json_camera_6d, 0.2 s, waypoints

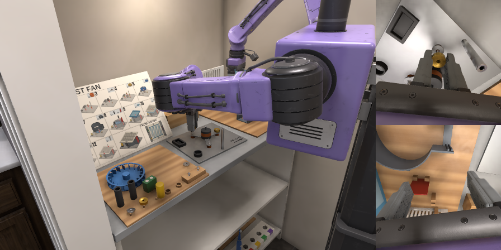R 224 -192 1171, 5 90 44, -55 39 -74, 94. L 20 6 1041, 5 90 44, 39 -42 82, 24. Base. Camera 522, -5 -90 -44
{"right": {"position": [0.224, -0.192, 1.171], "rotation": [0.835, 0.208, -0.509, -0.548, 0.390, -0.740], "gripper": 0.094}, "left": {"position": [0.020, 0.006, 1.041], "rotation": [-0.921, -0.130, 0.367, 0.386, -0.420, 0.821], "gripper": 0.024}, "base": [0.000, 0.000, 0.000]}

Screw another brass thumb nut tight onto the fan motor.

{"right": {"position": [0.224, -0.192, 1.170], "rotation": [0.835, 0.207, -0.509, -0.548, 0.390, -0.740], "gripper": 0.094}, "left": {"position": [0.019, 0.008, 1.042], "rotation": [-0.921, -0.129, 0.366, 0.386, -0.420, 0.822], "gripper": 0.000}, "base": [0.000, 0.000, 0.000]}
